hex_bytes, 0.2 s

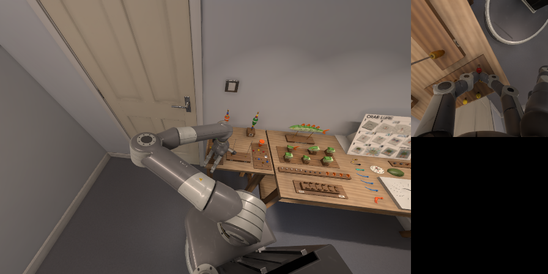R 96 813 494, 0 100 0, -65 0 -76, 0, tips 0 -13 176, 30 123 158, 0 9 178, -30 123 158. Camera 869, 0 77 64, 100 0 0

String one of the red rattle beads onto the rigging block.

800800800800800800FD18007AA81680080080080085780E800800800
